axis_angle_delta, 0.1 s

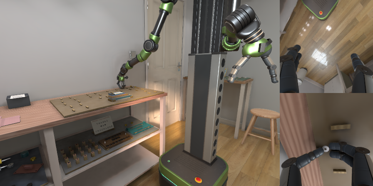R 220 -730 12, 0 -9 -100, 0 100 -9, 11, tips 0 -15 129, 12 14 130, -12 14 130. L 321 391 213, 0 0 -100, -58 82 0, 126, tips 0 75 145, 12 -74 147, -12 -74 147. Base. Camera 1018 529 295, -63 -75 -22, -76 65 -3

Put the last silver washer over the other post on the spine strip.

right position: 0.0 0.0 -0.1; rotation: -0.57 0.78 -0.28 0.1; gripper: 0.3; thumb: 0.0 0.5 0.0; index: 0.0 -0.5 0.0; middle: 0.0 -0.5 0.0
left position: 0.0 0.0 0.0
base: 0.0 0.0 0.0
